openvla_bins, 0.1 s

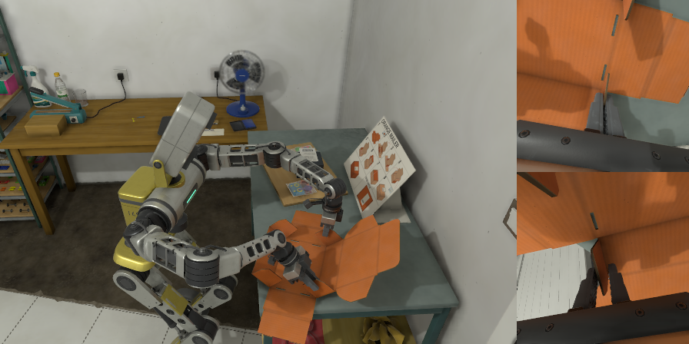R 183 361 1300, 65 71 28, 28 -57 78, 18. L 249 223 1486, -5 80 60, 28 -57 78, 2. Base. Camera 1131, 0 -81 -59

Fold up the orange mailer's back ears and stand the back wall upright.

126 128 129 131 123 135 42 125 128 129 125 134 119 0 128 128 128
